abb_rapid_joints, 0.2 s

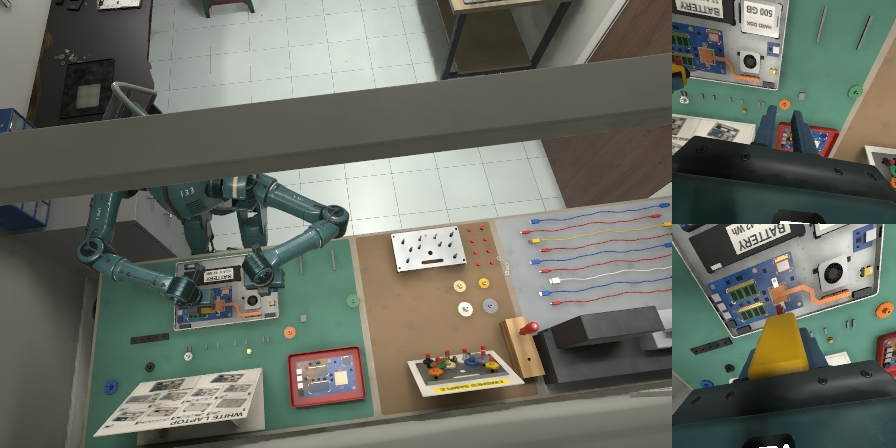R joints 95 -9 -88 71 93 -93 70, 425 132 173, 2 0 -100, -18 98 0, 42. L joints 89 75 -61 116 -78 115 -126, 358 353 263, 0 0 -100, -18 98 0, 22. Torso joints 380. Base. Camera 659 643 1529, -39 -9 -92, -14 99 -3
T_ROB_R: MoveAbsJ [95.2,-9.1,-87.9,70.9,93.5,-92.6,70.0], vmax, fine, tool0;
T_ROB_R: g_MoveTo 41.8;
T_ROB_L: MoveAbsJ [88.6,75.1,-61.4,115.6,-78.0,114.5,-126.5], vmax, fine, tool0;
T_ROB_L: g_MoveTo 21.9;
Set_torso [380.0];
Set_base [0.0,0.0,0.0];

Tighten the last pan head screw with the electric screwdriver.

T_ROB_R: MoveAbsJ [94.4,-9.1,-88.5,70.9,93.1,-91.9,70.2], vmax, fine, tool0;
T_ROB_R: g_MoveTo 32.3;
T_ROB_L: MoveAbsJ [88.6,75.0,-61.5,115.3,-78.1,114.6,-126.6], vmax, fine, tool0;
